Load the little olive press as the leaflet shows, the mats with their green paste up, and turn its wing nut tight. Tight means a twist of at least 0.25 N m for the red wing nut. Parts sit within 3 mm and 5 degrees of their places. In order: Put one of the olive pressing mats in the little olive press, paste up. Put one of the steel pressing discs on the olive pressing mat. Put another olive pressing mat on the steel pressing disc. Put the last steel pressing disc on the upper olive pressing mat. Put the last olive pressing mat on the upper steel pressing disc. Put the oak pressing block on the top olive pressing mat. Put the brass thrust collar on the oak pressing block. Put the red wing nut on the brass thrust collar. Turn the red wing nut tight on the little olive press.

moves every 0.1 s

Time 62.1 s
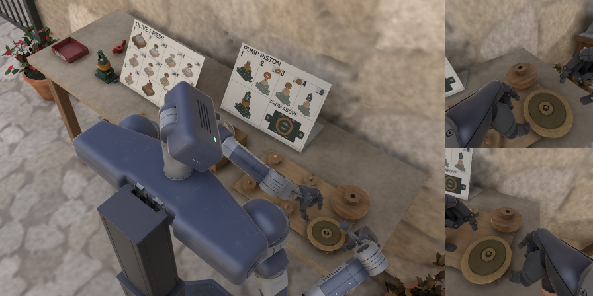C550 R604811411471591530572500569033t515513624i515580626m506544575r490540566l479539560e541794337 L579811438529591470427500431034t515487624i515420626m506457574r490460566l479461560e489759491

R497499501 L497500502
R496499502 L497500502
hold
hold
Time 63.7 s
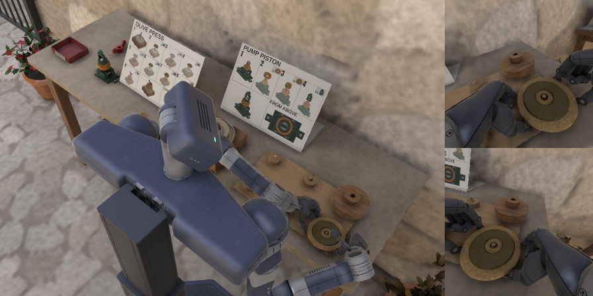C550 R600825414471591531573500569027t515517624i515576625m506544574r490540566l479539559e528803357 L579825436529591469427500431027t515483624i515424625m506457574r490460566l478461559e489766487

R494486504e503501505 L497485502
R489483512500498500500t500500501e501502509 L489483510500499500500
R481482521500497500500e498502514 L480483518500498500500
R473480530500496500500e495502515 L471481526500497500500
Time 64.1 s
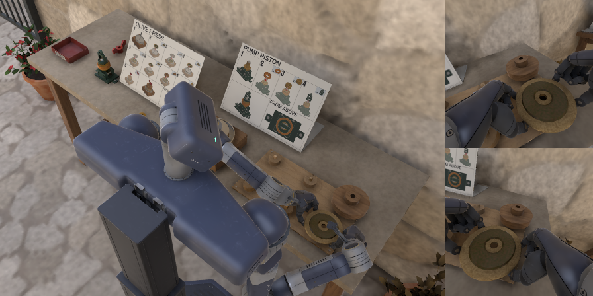C550 R597820417471591531572500570028t515517624i515577625m506544574r490540566l479539559e527804361 L577820438529591470428500430028t515483624i515424625m506457574r490460566l478461559e485764491

R468479536500496500500t500501500 L464479531500496500500
R465479538500495500500 L462479534500495500500e462493526
R465479537500495500500 L462480534500495500500e460490525
R466479537500495500500t501501500i500499500 L463479533500496500500t501500501e458488523
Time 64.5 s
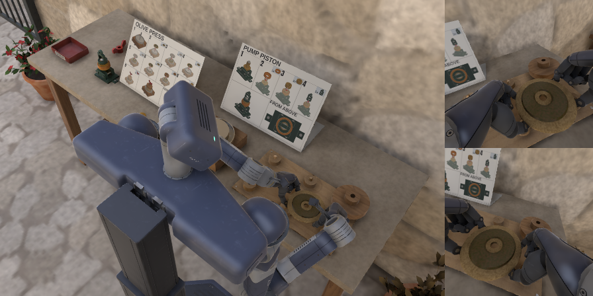C550 R582810435468591528566500575028t514517625i515577625m506544574r490540566l479539559e527804364 L560810454532590472434501425028t514483624i515424625m506457574r490460566l478461559e469761503

R467479538500496500500 L463479533500496501500e456487520
R467478538501496500500 L463479534500495501500e454485517
R466478538501495500500 L463479534500495501500e452484514
R466479538501495500500 L462479533500496500500t502499500e449482510
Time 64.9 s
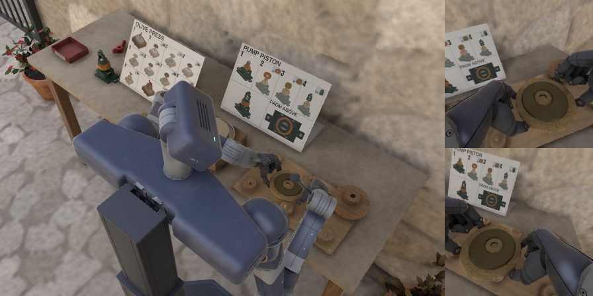C550 R568801451467591525561500579028t515517625i515577625m506544574r490540566l479539559e541802362 L545801469534591474439500421028t515484625i515424625m506457574r490460566l478461559e449755510

R466479538501495500500t501501499 L463479533500496500500e448480506
R466478538501496500500i501498500 L463479533500495501500t502498499e449478502
R466478538500496500500 L463479533499495501500e447477497
R466479537500495500500 L463479533500496500500e444476492
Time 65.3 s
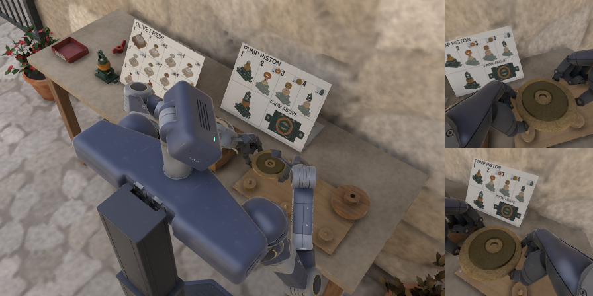C550 R555793466466591523556500583027t515518624i515576625m506543574r490540566l479539559e561794373 L531793482535591476444500417027t516482624i515424625m506457574r490460566l478461559e426746511

R466479537501495501500 L463479533500496500500e446474487
R465479537501496501500 L463479533500495500500t500499500
R465479538501496500500t500499500 L464479533500495500500t500500501
R466482539501495500500t500499501 L464482534500496500500e457476474
